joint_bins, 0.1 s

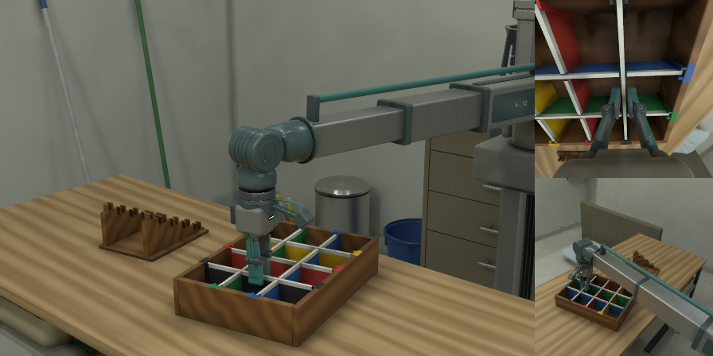R joints 6 92 220 220 0 -92 71, 945 -97 889, 0 0 -100, 97 23 0, 12. Torso joints 590. Base. Camera 1861 796 1470, -69 -66 -30, -68 73 -2

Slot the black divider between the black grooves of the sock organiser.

128 132 129 129 128 124 128 125 128 128 128 128
